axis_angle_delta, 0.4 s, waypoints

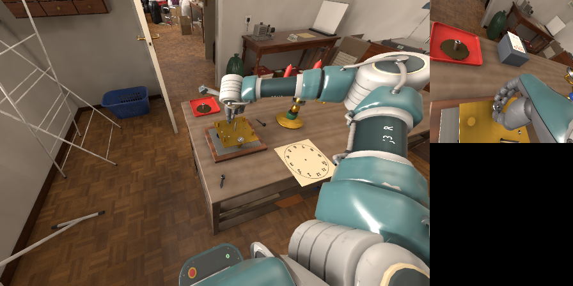R 570 -263 931, 0 1 -100, 78 -63 -1, 17, tips 15 30 124, 25 61 126, 6 62 125, -10 40 58, -21 40 53. Base. Head -20 50. Camera 126 -30 1356, 60 -22 -77, -34 -94 0

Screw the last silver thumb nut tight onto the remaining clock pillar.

position: 0.1 -0.2 -0.1; rotation: -0.02 0.01 -1.00 48.6; gripper: 0.2; thumb: 0.1 1.1 -0.3; index: -0.2 -0.7 -0.3; middle: 0.0 -0.4 -0.1; ring: -0.1 0.2 -0.2; little: 0.0 0.1 -0.1
base: 0.0 0.0 0.0
